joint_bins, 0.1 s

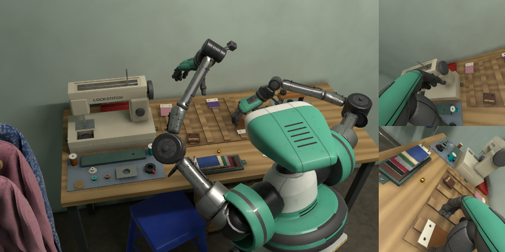R joints 125 80 -104 111 116 -59 -41, 514 -259 845, 4 1 -100, 43 90 2, 64, tips 15 8 124, 24 87 125, 6 87 125, -10 40 66, -22 39 60. L joints 128 15 -56 79 67 -115 54, 549 26 1156, 0 0 -100, -100 0 0, 96, tips 15 12 123, 21 -106 124, 4 -106 125, -13 -107 122, -28 -104 102. Torso joints 115. Base. Camera -306 778 1986, 56 -49 -67, -63 -78 4

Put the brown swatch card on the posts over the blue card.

123 128 127 128 127 133 125 170 128 128 128 128 128 128 128 128 128 128 128 128 128 128 128 128 128 128 128 128 128 128 255 128 128 128 128 128 128 128 128 128 128 128 128 128 128 128 128 128 128 128
